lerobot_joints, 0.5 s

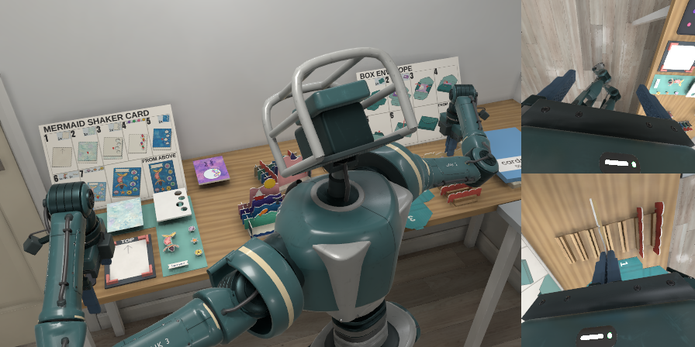R joints -54 61 80 68 65 -104 -112, 107 -754 114, -1 0 -100, -86 51 1, 1. L joints 129 84 -97 119 110 -115 88, 310 379 300, 1 0 -100, 75 -66 1, 110. Torso joints 407. Base. Camera -359 585 1005, 57 -56 -60, -72 -69 -4
{"right_j1.pos": -53.7, "right_j2.pos": 60.9, "right_j3.pos": 79.8, "right_j4.pos": 68.0, "right_j5.pos": 64.9, "right_j6.pos": -103.8, "right_j7.pos": -111.8, "right_grip.pos": 1, "left_j1.pos": 129.1, "left_j2.pos": 84.3, "left_j3.pos": -96.7, "left_j4.pos": 119.5, "left_j5.pos": 110.3, "left_j6.pos": -115.3, "left_j7.pos": 88.3, "left_grip.pos": 100, "t1.pos": 406.9, "forward.pos": 0.0, "left.pos": 0.0, "turn_left.pos": 0.0}

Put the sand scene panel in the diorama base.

{"right_j1.pos": -54.7, "right_j2.pos": 58.8, "right_j3.pos": 82.5, "right_j4.pos": 83.3, "right_j5.pos": 68.1, "right_j6.pos": -110.7, "right_j7.pos": -99.9, "right_grip.pos": 0, "left_j1.pos": 129.1, "left_j2.pos": 84.2, "left_j3.pos": -96.6, "left_j4.pos": 119.4, "left_j5.pos": 110.4, "left_j6.pos": -115.4, "left_j7.pos": 88.3, "left_grip.pos": 100, "t1.pos": 405.9, "forward.pos": -0.1, "left.pos": 0.1, "turn_left.pos": 0.0}
